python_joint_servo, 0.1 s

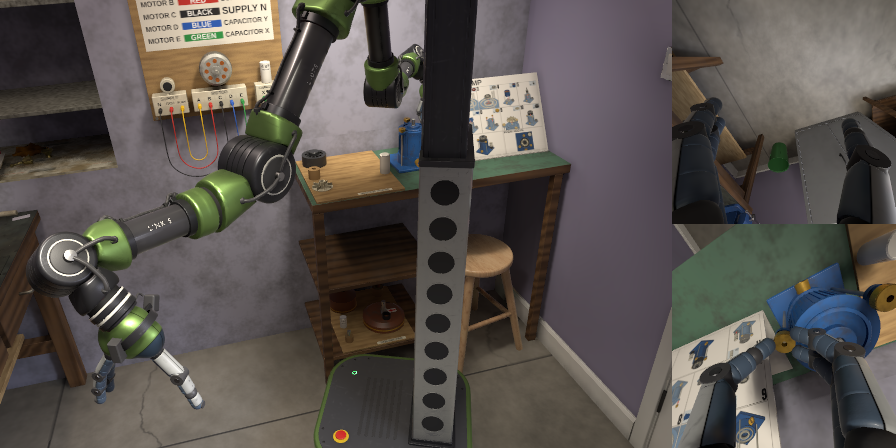R joints 100 9 90 -39 -87 -106, -64 -657 163, 0 0 -100, 100 7 0, 16, tips 0 -18 145, 12 15 146, -12 16 146. L joints 60 33 62 -37 -112 -69, 298 723 209, 0 0 -100, -100 0 0, 126, tips 0 75 145, 12 -74 147, -12 -74 147. Torso joints 817. Base. Camera -110 1235 806, 19 -85 -49, -98 -19 -5
right.servo_j([1.742, 0.149, 1.564, -0.674, -1.523, -1.850])
right.gripper.move(0.016)
right.move_thumb(0.000, -0.018, 0.145)
right.move_index(0.012, 0.015, 0.146)
right.move_middle(-0.012, 0.016, 0.146)
left.servo_j([1.051, 0.571, 1.075, -0.647, -1.958, -1.206])
left.gripper.move(0.126)
left.move_thumb(0.000, 0.075, 0.145)
left.move_index(0.012, -0.074, 0.147)
left.move_middle(-0.012, -0.074, 0.147)
torso.move(0.817)
base.move(0.000, 0.000, 0.000)

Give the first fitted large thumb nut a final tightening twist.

right.servo_j([1.739, 0.159, 1.550, -0.684, -1.548, -1.811])
right.gripper.move(0.000)
right.move_thumb(0.000, 0.001, 0.137)
right.move_index(0.012, 0.003, 0.141)
right.move_middle(-0.012, 0.004, 0.141)
left.servo_j([1.050, 0.571, 1.076, -0.647, -1.959, -1.206])
